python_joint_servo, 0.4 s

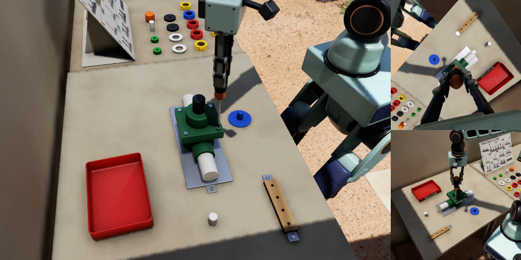R joints 59 19 72 108 -20 68 -119, 439 14 272, -1 0 -100, 65 76 -1, 32. Torso joints 347. Base. Camera 726 516 717, -27 -62 -74, -92 40 1
arm.servo_j([1.026, 0.336, 1.261, 1.886, -0.344, 1.181, -2.081])
arm.gripper.move(0.032)
torso.move(0.347)
base.move(0.000, 0.000, 0.000)

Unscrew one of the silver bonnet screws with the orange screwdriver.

arm.servo_j([0.997, 0.280, 1.195, 1.875, -0.271, 1.177, -1.839])
arm.gripper.move(0.024)
